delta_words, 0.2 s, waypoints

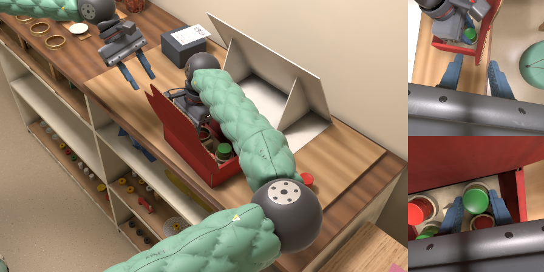R -38 885 842, -21 97 -16, -61 0 80, 40. L -149 732 895, 49 80 -35, -77 21 -60, 40. Base. Camera 939, 1 72 69, 100 -1 0

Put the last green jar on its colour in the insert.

R right 0 tipaway 0 open 16 L right 0 B500500500
